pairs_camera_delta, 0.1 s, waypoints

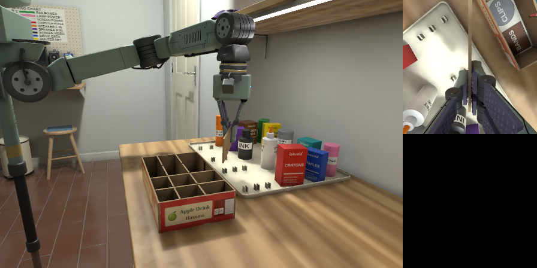R 72 3 635, -1 97 26, -97 -7 22, 2. Base. Camera 1082, 2 -97 -26

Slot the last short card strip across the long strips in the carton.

position x=-20 y=-10 z=-14 rotation rx=+0.1 ry=+13.1 rz=+3.7 grip=-2 | base forward=+0 left=+0 turn_left=+0.0
